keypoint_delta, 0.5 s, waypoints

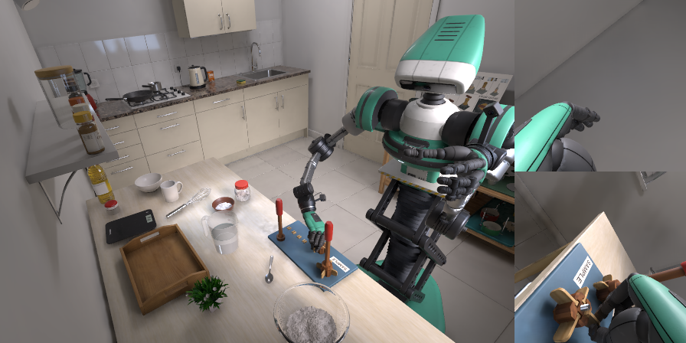R 153 808 809, -24 92 -30, 57 -11 -82, 0, tips 15 39 124, 17 54 126, 6 44 68, -10 41 61, -22 40 55. L 291 272 469, -99 -11 -3, -4 14 99, 96, tips 15 12 123, 21 -106 124, 4 -106 125, -13 -107 122, -28 -104 102. Base. Camera 855, -4 49 87, 100 8 0

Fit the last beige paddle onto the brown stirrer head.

R500507500t500503499i501496499m500500500r500500500l500500500 L500500500
